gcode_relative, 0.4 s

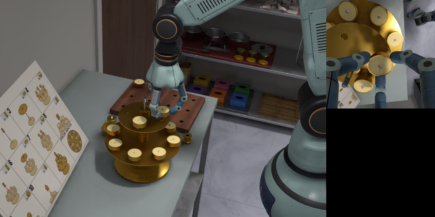R 375 -51 211, 0 0 -100, -55 83 0, 35, tips 0 -26 146, 22 12 146, -22 12 146. Base. Camera 394 942 901, -2 -82 -57, -100 -2 6

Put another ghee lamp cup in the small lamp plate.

G91 G1 X-0.4 Y0.7 Z-7.4 A0.0 B0.0 C0.0 S19.6
